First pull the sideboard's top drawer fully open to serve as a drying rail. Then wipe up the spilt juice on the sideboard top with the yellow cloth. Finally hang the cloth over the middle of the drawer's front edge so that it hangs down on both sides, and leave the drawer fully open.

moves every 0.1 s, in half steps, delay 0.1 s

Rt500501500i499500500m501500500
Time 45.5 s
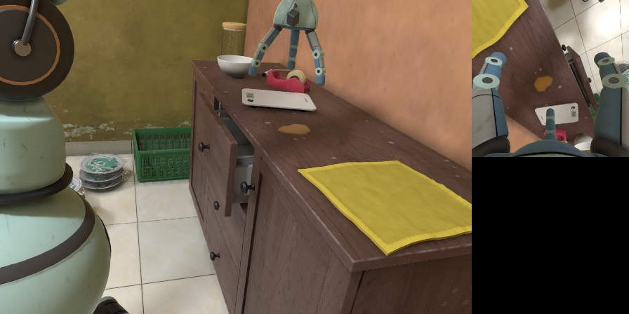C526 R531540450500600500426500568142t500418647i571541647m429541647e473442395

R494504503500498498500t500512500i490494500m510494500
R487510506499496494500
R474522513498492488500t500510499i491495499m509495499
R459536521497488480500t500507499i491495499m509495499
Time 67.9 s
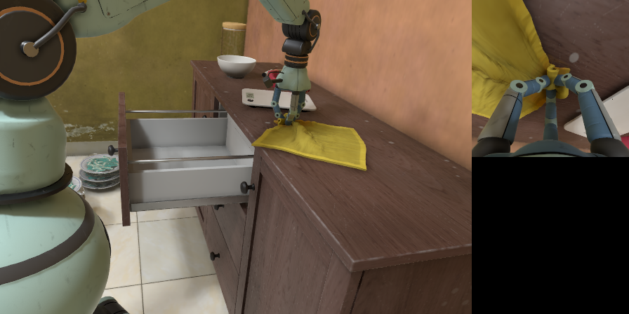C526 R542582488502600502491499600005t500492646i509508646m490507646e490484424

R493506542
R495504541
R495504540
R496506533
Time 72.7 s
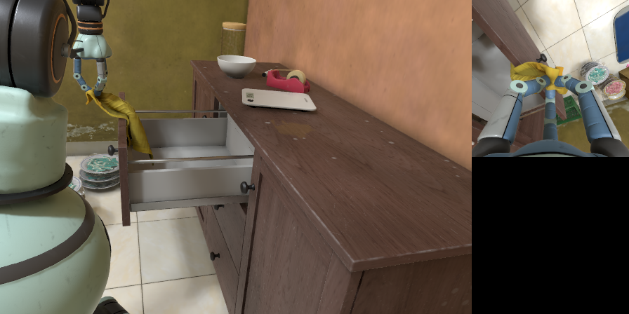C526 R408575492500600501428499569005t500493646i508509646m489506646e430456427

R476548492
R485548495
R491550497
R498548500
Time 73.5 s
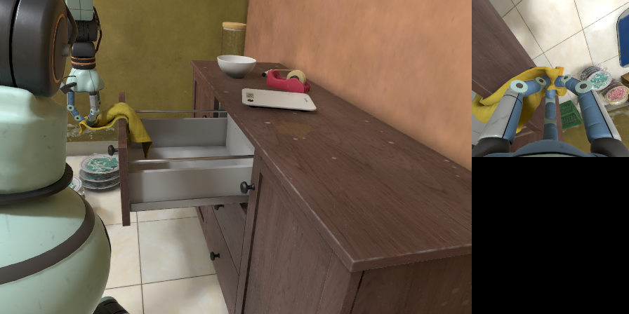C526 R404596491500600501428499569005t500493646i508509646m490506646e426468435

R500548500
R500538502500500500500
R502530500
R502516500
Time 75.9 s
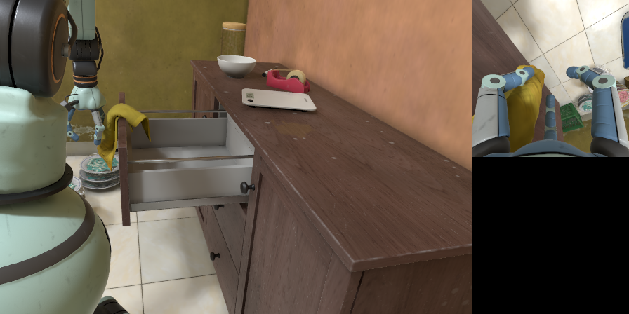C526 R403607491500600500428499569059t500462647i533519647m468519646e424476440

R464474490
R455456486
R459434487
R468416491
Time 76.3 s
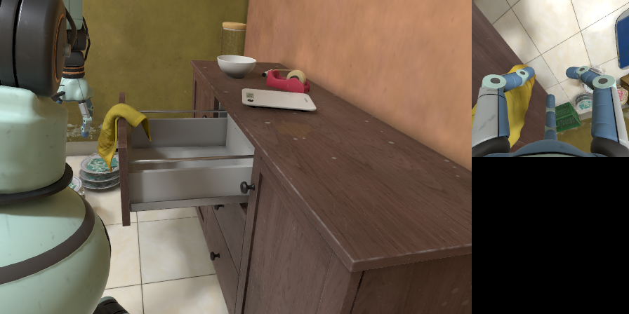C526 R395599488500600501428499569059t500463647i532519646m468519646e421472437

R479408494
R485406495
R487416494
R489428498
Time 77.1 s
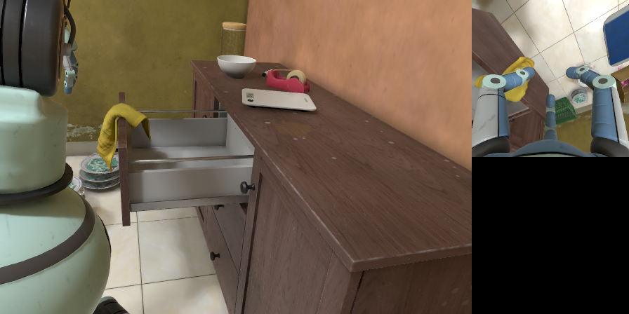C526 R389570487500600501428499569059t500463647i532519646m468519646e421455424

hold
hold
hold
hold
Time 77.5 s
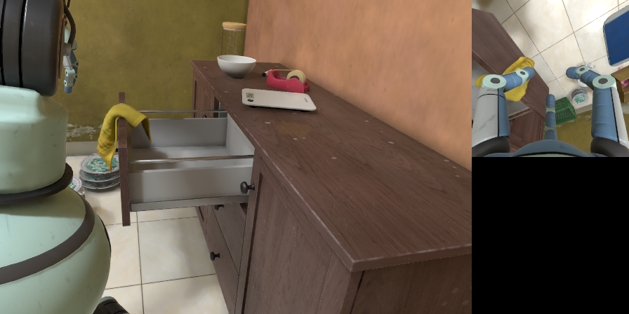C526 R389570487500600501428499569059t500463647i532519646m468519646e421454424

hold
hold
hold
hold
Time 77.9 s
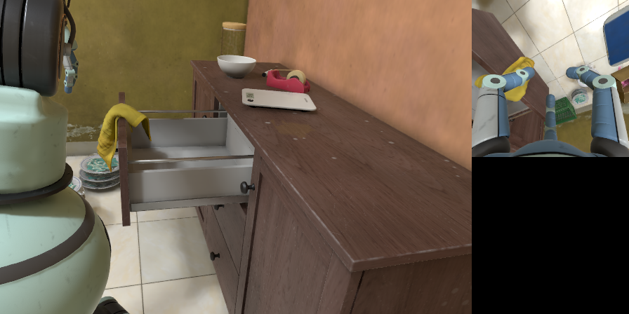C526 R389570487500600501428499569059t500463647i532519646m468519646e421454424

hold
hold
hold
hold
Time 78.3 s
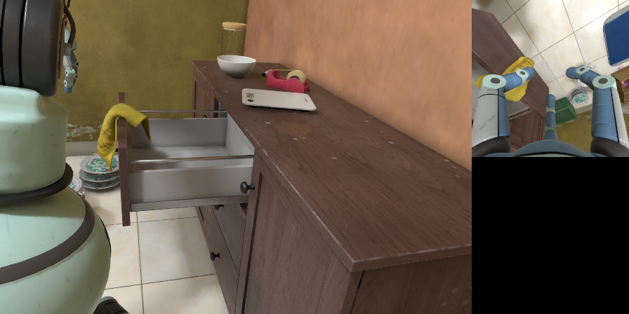C526 R389570487500600501428499569059t500463647i532519646m468519646e421454424

hold
hold
hold
hold
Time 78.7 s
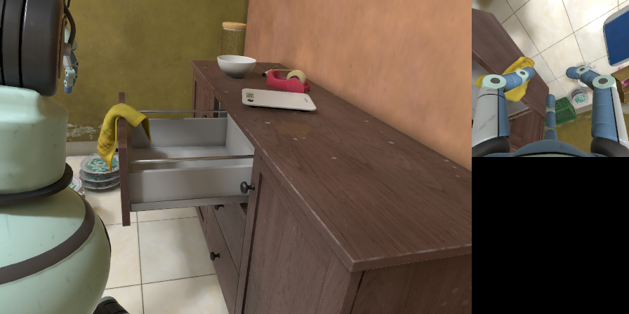C526 R389570487500600501428499569059t500463647i532519646m468519646e421454424

done
